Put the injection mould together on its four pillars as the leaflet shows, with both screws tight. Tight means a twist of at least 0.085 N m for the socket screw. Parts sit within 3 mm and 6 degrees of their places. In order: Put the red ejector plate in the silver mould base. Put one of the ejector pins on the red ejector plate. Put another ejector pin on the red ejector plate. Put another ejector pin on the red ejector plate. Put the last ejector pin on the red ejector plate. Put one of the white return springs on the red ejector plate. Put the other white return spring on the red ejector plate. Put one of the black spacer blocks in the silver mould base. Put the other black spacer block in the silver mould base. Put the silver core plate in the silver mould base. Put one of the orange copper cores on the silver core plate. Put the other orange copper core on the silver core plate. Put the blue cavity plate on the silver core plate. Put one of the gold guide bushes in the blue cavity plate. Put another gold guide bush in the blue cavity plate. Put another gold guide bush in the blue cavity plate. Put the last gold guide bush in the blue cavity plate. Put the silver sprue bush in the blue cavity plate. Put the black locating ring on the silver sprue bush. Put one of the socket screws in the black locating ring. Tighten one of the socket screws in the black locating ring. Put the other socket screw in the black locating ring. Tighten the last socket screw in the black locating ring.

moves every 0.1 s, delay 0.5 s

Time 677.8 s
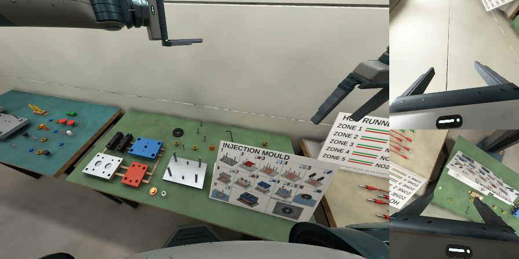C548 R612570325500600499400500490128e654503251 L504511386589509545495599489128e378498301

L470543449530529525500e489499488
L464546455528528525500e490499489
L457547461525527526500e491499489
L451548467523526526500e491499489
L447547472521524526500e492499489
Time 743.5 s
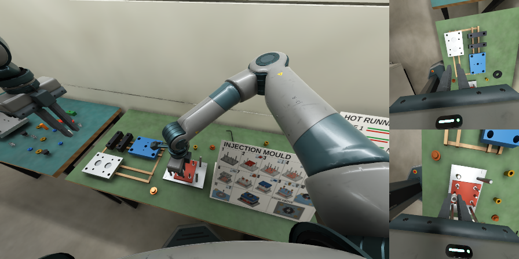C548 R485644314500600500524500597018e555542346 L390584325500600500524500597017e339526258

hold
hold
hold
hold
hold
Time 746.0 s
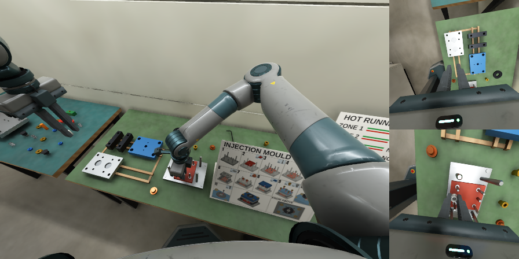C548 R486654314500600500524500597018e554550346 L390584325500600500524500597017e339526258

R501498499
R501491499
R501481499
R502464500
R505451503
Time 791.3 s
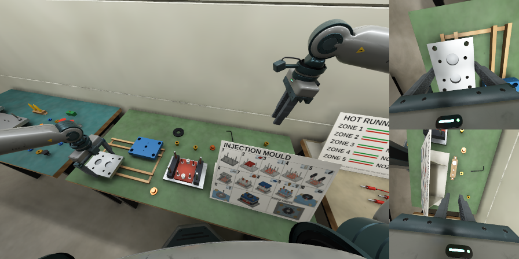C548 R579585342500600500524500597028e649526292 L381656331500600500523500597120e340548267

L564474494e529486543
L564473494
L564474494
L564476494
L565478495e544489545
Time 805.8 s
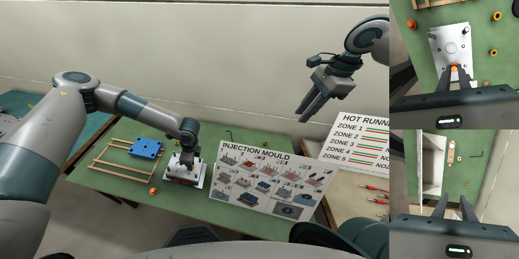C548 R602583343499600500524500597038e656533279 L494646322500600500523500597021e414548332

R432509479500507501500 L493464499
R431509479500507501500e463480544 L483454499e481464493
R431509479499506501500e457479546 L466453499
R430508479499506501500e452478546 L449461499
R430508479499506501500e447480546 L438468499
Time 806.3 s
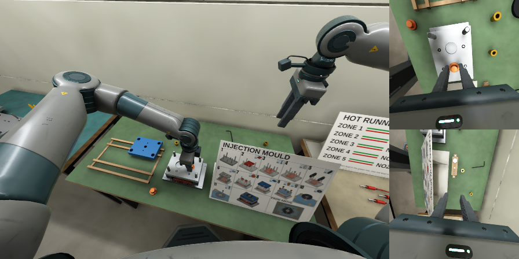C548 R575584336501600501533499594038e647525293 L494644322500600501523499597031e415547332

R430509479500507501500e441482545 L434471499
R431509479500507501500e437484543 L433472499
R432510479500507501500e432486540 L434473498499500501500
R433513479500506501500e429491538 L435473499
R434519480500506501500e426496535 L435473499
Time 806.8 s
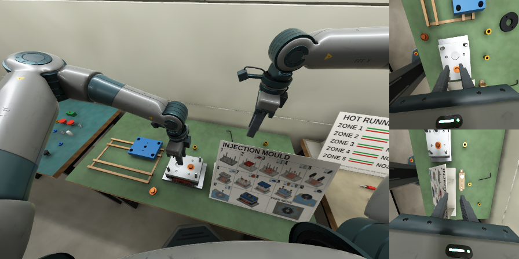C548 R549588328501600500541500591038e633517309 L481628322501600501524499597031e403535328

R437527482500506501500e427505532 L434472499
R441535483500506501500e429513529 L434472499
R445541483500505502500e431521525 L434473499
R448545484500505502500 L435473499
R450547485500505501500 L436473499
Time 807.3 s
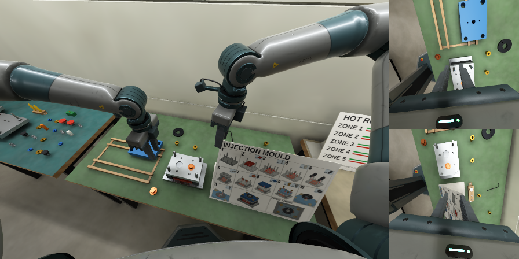C548 R520593320501600500550500587038e605509327 L454616323501600500524500597031e375527311

R451547485501505501500 L436472500
R450547485501505501500 L436472500
R450547485501504501500 L436472500e478507453
R451547485500504501500 L436472499e482506456
R451547485500505501500 L436472500e485506460
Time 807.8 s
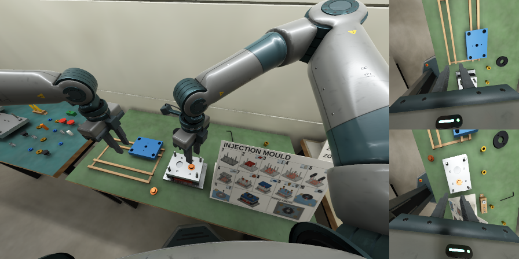C548 R496609313501600500557500582038e574514340 L425604323501600500524500597031e352524286

R451547486501505502500 L437473499e488508465
R451546486501505501500 L441475500e491507472
R452546486501504501500 L454483499
R455544487501504501500 L470491500
R466537490501503501500 L486498500
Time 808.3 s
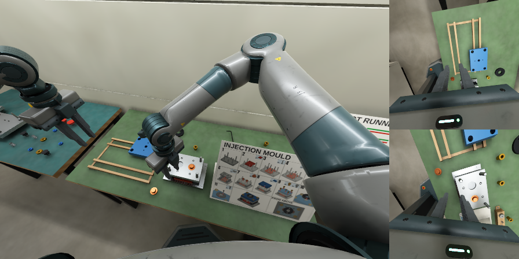C548 R474630307501600499563500578038e545529344 L397592323501600500524499597031e340528262

R478527494e478522491
R490515498e489512495
R497506499500501501500e496505498
Re500501500
hold
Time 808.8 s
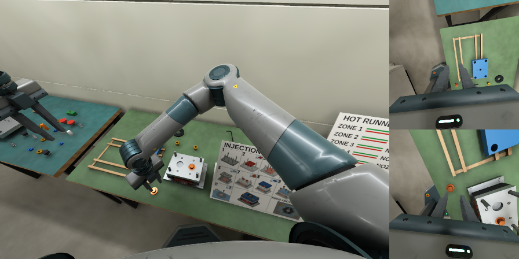C548 R452652300501600500568500573038e519550339 L376585323501600500524500597031e336532249

hold
L501498499
hold
hold
hold
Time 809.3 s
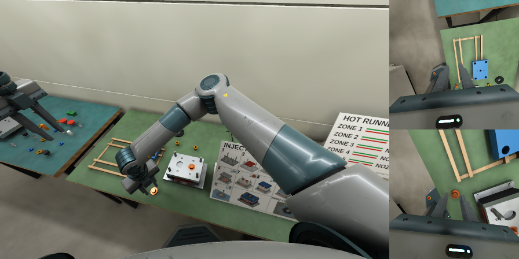C548 R449656300500600500569500572038e516552337 L375586324500600500524500597031e336532249

hold
hold
R502500499 L502499499
R503500500 L504499499
R504500500
hold
R502499499
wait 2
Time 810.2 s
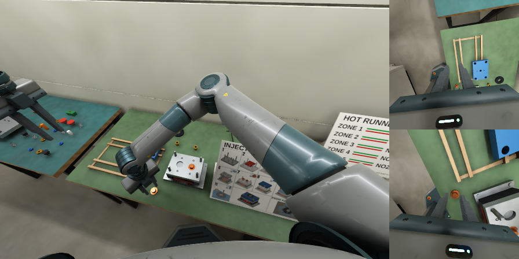C548 R449656300500600500569500572038e516552337 L375585324500600500524500597031e336531249

R501503499
R502507499
R503513499
R503516499
R502516499
R501513499
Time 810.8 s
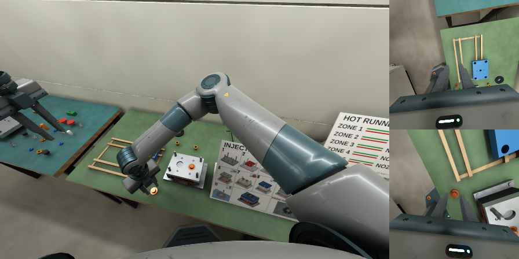C548 R450656300500600500569500572038e516552338 L376585324500600500524500597031e336531250

R501507499501500501500
R501503499
hold
hold
hold
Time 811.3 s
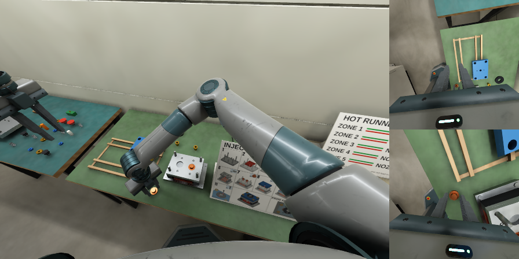C548 R450663300500600500569500572038e516557337 L376585324500600500524500597031e336531250

R501499499500500500462
hold
hold
hold
hold
hold
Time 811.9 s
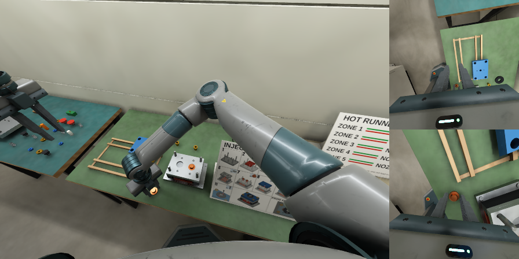C548 R450664300500600500569500572038e516558337 L376585324500600500524500597031e336531250

R501491499
R503481501500499500500
R508465506500496500500
R516452511500493500500
R522444517500490500500e529456511
R527441520500488500500e534453510
R530443523500487499500e539455509
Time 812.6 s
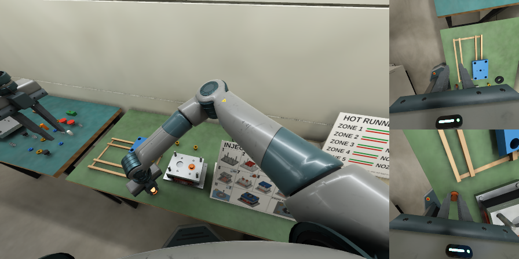C548 R450661300500600500569500572020e517556337 L376585324500600500524500597031e336531250

R532447525500486499500e544459508 L501498499
R536461529500483499500
R540475533500480499500
R543489537500478500500
R543499537500478500500
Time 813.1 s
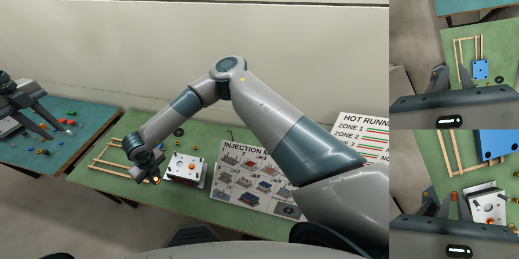C548 R459639307499600501558500581020e529538342 L376585324500600500524500597031e336531250

R534513527500484500500
R521525516500491499500
R509529506500496499500
R503526502
R501516499
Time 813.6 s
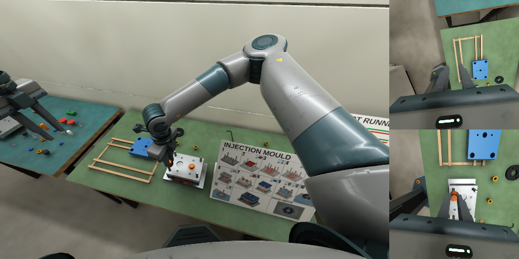C548 R473628320499600500535500594020e547530344 L376585324500600500524500597031e336531250

hold
hold
hold
hold
hold
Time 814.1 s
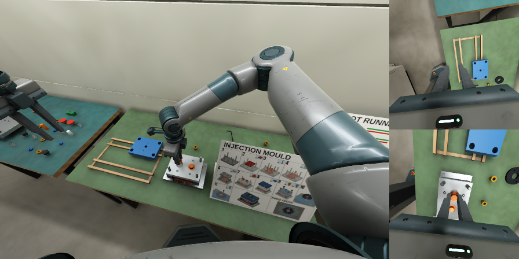C548 R480638326500600500524500597020e556537346 L375585323500600500524500597031e336531249

hold
hold
hold
hold
hold
R502503499
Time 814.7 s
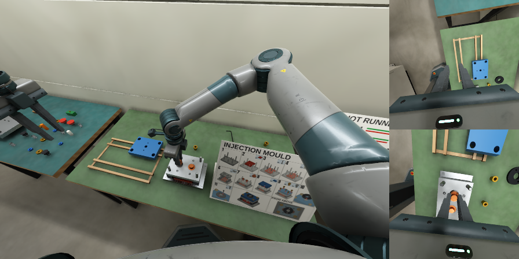C548 R480639326500600500524500597020e556538346 L376585323500600500524500597031e336531249

R502507499e497504500
R503511499e497506500
R502510499
R502508499
R501505499
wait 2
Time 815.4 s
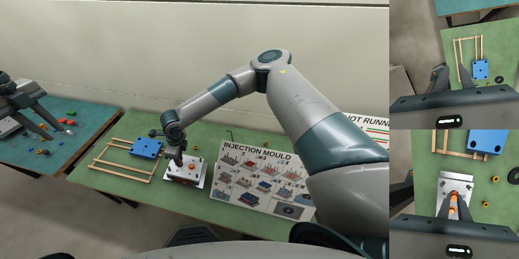C548 R481641326500600500524500597020e555539346 L376585323500600500524500597031e336531249

hold
R501503499 L502492499500500500540
R501506499 L504489501500500500540
R501506499 L512498507500500500540e504491513
R501503499501500500510 L522515514500500500540
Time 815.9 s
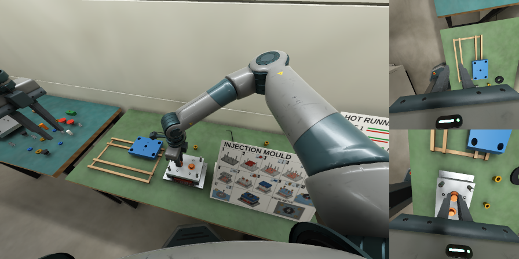C548 R481644326500600500524500597020e555540346 L376584323500600500524500597031e336531249

L531533520500501500540
R502499499 L536543523
R501491499 L538547524
R502480499 L539548525501500500500e515503542
R507463500 L539548525
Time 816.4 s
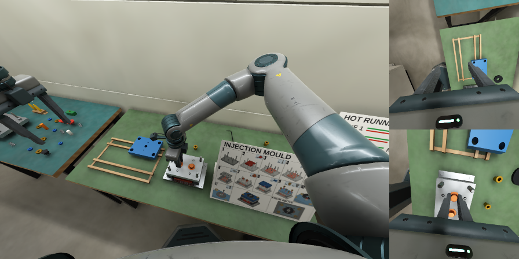C548 R481646326500600500524500597026e555542346 L379585326500600500523500597111e337530253

R516450501 L539548525
R528443503 L539548525
R538443504 L539549525
R546445506e554463488 L539549525
R548446507499500500500e556464484 L539549525
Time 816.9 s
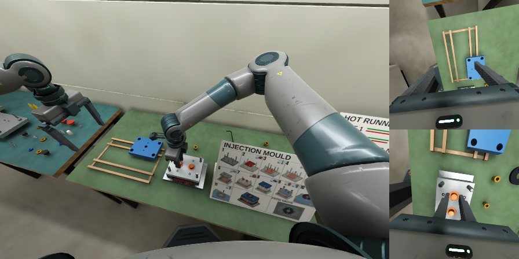C548 R481641326500600501524499597030e556538346 L394605336500600499524501597128e343530270

R548447507e557465480 L538549525
R548447506 L538549525
R550449506 L537548525e536524542
R554453506 L535545523
R559461508 L527536518
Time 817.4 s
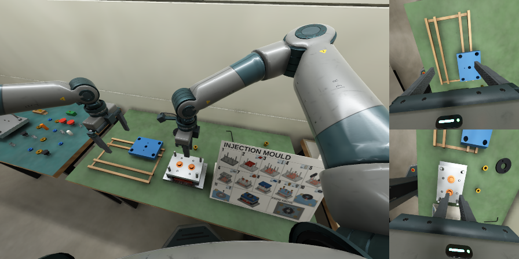C548 R496617328499600501524499597030e576521341 L410627348500600499524501597128e353537289

R564470509e563496467 L518526511
R567478510e563504465 L508514505
R569485509e562509462
R569488509e559514460
R570489510e555516458
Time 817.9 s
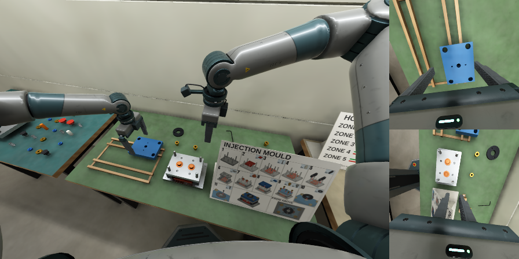C548 R516597331499600501524500597030e596511332 L424645357500600499524501597128e364544304

R570489510e551517457
R570490510e546518457
R569489510
R565490510 L500499499
R550495507
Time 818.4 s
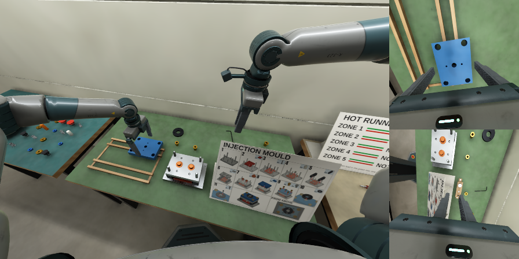C548 R547588336499600500524500597030e629514312 L427651359500600500524500597128e368549308

R533500505
R516502502
hold
hold
hold
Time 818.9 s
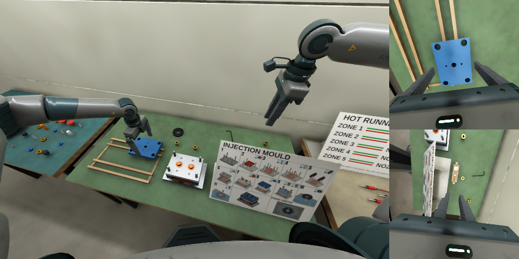C548 R573585340498600500524500597030e644521296 L427651360500600500524500597128e368549308

hold
hold
hold
hold
hold
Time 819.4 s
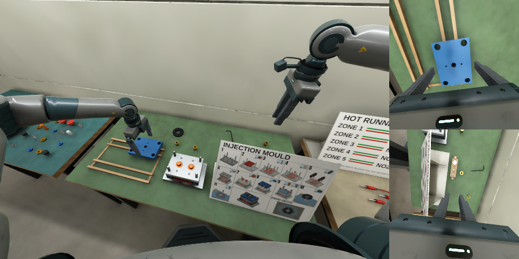C548 R579585341499600500524500597030e648524291 L427651360500600500524500597128e368549308

hold
hold
R498498499 L498499499
R497498499
hold
L499500499
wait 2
L500505499
L499512498
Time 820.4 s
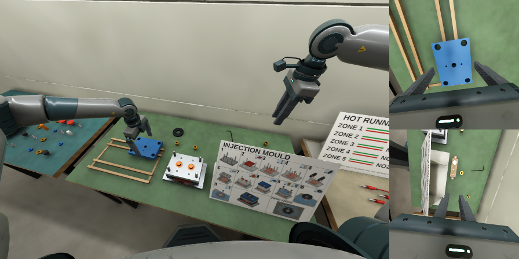C548 R579585342500600500524500597030e648524292 L426651360500600500524500597128e367549308

L499519498
L499522499
L500521499
L500517499
L500511499
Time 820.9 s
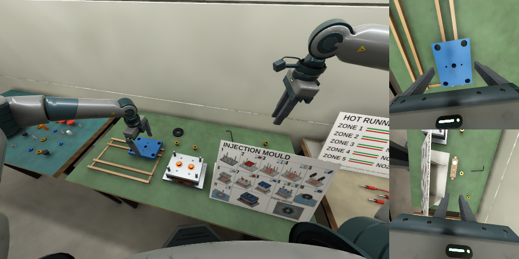C548 R579585342500600500524500597030e648524292 L426652360500600500524500597128e368549308

hold
hold
L499499499
L499499498500500500460
L499499498500500500460
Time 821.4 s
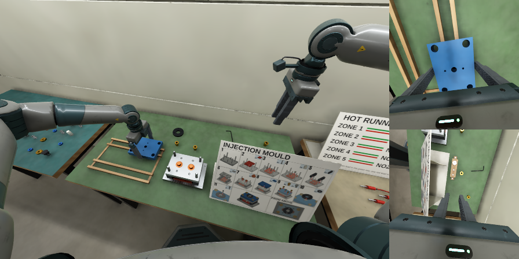C548 R579585342500600500524500597030e648524292 L426661360500600500524500597128e369555309

L499499499500500500460
L499499499500500500490
L499499499500500500490
L499499499500500500490
hold
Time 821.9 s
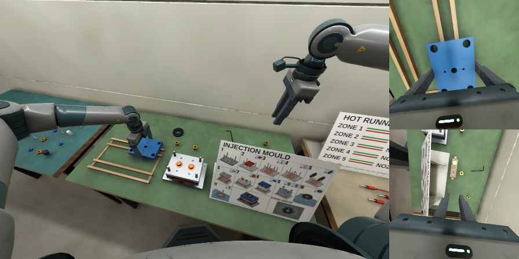C548 R579585342500600500524500597030e648524292 L426662360500600500524500597120e369555309

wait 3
L500491499
L502483498
L510468494
L521455488
L532445481e506469505
L539445476
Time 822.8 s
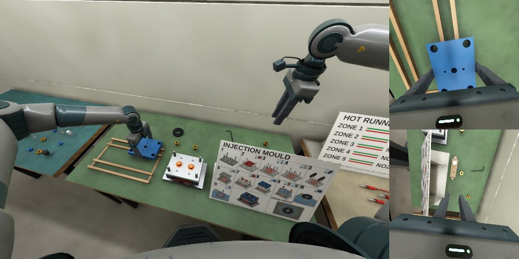C548 R579585342500600500524500597030e648524292 L426662359500600500524500597120e369555309

L543448474
L545453473
L549460472
L552467470
L555477467e534488522
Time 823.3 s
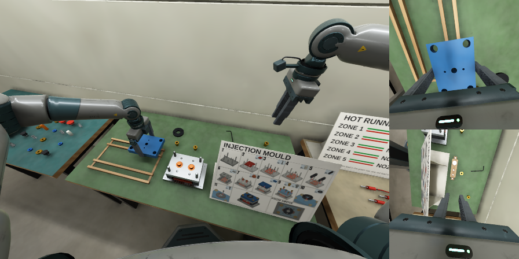C548 R579585341500600500524500597030e648524291 L434648355500600500524500597120e369549308

R500499498 L556484466e541490524
L557490465e545494525
L557492465e549498525
L556492466e550498523
L552493468e548499520
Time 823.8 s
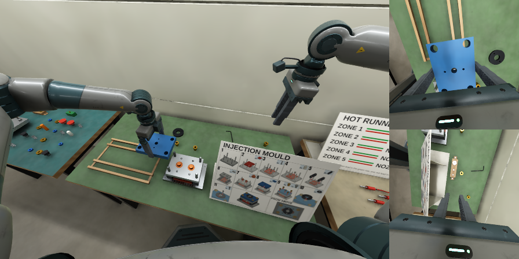C548 R579586341500600500524500597030e648524292 L456631342500600500524500597120e379538316

L538496475e538501514
L524499483e526504509
Le512503504
L502499496
hold
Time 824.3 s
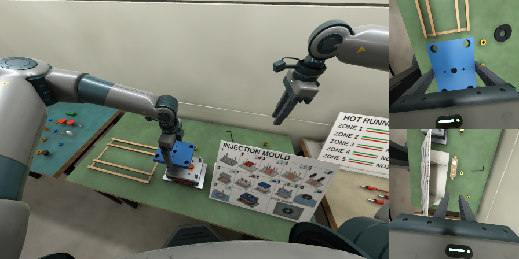C548 R579586341500600500524500597030e648524292 L478629329500600500524500597120e395536325

hold
hold
hold
hold
hold
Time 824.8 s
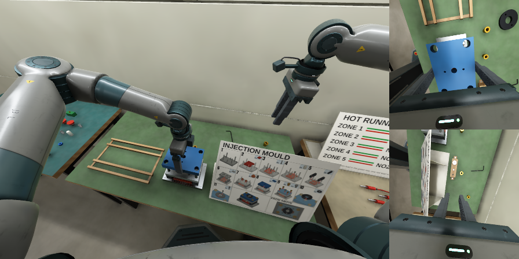C548 R579585341500600500524500597030e648524292 L487630324500600500524500597120e406538329

hold
hold
hold
hold
L499501498
L499507498
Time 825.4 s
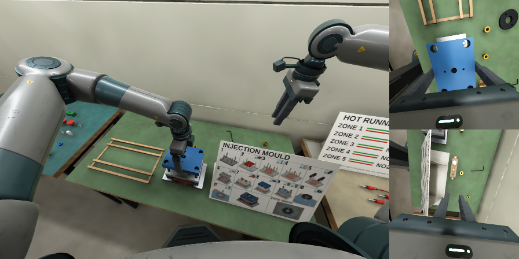C548 R579586341500600500524500597030e648524292 L487630324500600500524500597120e406538329

L499511498e502507501
L499511499e503507501
L499509499e503506501
L499508499e501506501
L499509498
L499513498
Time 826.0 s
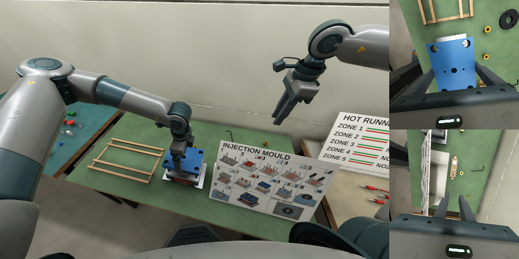C548 R579585341500600500524500597030e648524292 L487632324500600500524500597120e406539329

L499515499
L499516499
L499512499
L499507498
hold
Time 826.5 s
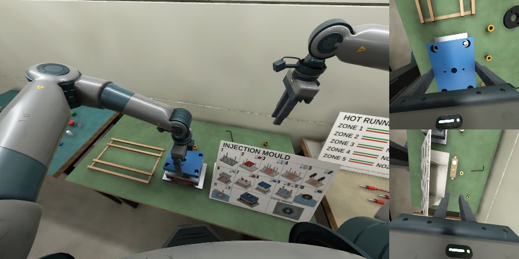C548 R579585341500600500524500597030e648524292 L487639324500600500524500597120e407543330

hold
hold
hold
hold
hold
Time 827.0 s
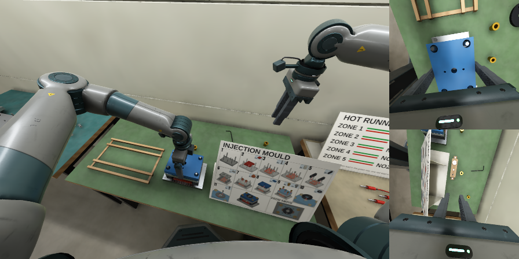C548 R579585341500600500524500597030e648524292 L487646324500600500524500597120e407548330

hold
hold
hold
L499500499500500500510
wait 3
L499496499
L499489499
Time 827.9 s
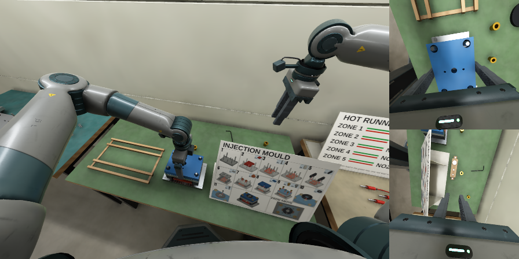C548 R579585341500600500524500597030e648524292 L487646324500600500524500597120e407548330

L499475499
L499460498
L502453504e500466498
L506457516
L511473532
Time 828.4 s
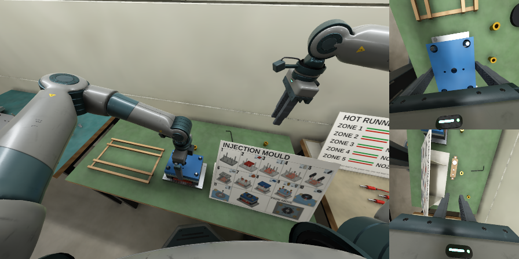C548 R579586342500600500524500597030e648524292 L487645324500600500524500597128e407548330

L515494545
L518508554500500500460
L519516557500500500460
L518518556501500500460
L517521552501500500460
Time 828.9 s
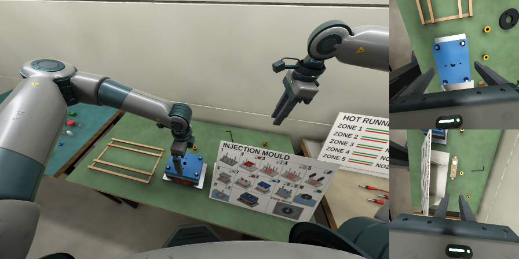C548 R579586342500600500524500597030e648524292 L488630328500600500524500597128e407537330

L514525542501500500471
L509530529
L504535515
L501537506
L500535501
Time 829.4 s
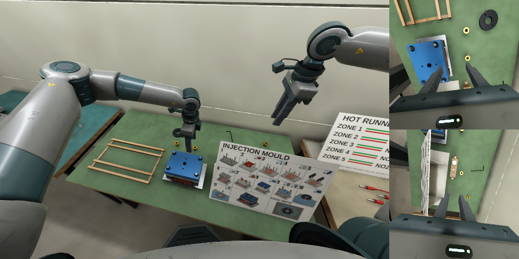C548 R579586342500600500524500597030e648524292 L496634351500600499524501597055e418544332

L499529499
L499520499
L500510499
hold
L499500499
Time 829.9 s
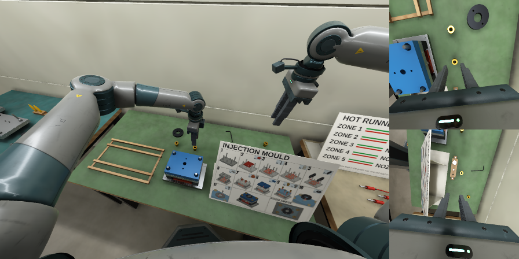C548 R578586341500600500524500597030e647524292 L500648361500600499524501597041e424555333

hold
hold
hold
hold
hold
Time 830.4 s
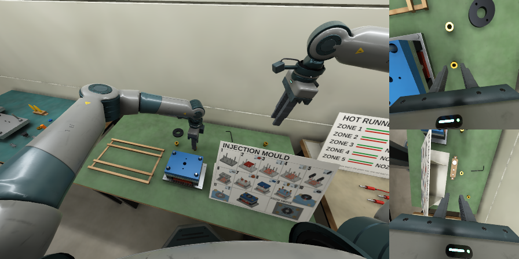C548 R579586341500600500524500597030e647524292 L500655361500600499524501597041e425558333

hold
L499506499501500500500
L498513499e503507500
L498519498e505509500
L499518499e503511499
L500511499e503509499
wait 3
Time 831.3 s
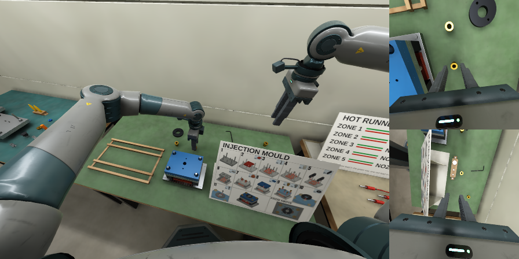C548 R579585342500600500524500597030e647524292 L499658361500600500524500597041e425559333

L499499499500500500460
hold
hold
hold
hold
